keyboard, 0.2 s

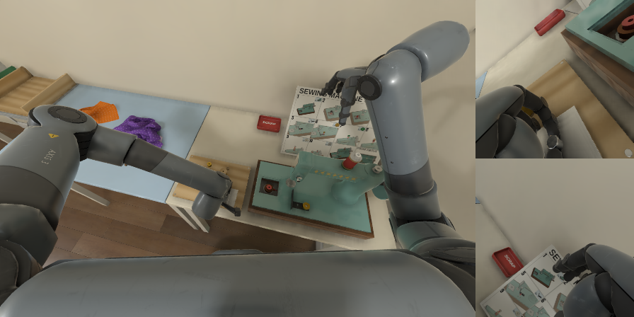R 275 333 394, 5 100 4, -8 -3 100, 96, tips 17 -13 122, 29 106 123, 6 107 125, -18 107 121. L -50 686 261, 1 100 0, -19 0 -98, 4, tips 17 -31 107, 25 -58 108, 6 -45 63, -14 -42 57. Base. Camera 696, 0 84 54, 100 0 0

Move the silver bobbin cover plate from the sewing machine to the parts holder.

L> r9 z5 thumb 0 4 -1 index 1 -6 0 middle 0 0 1
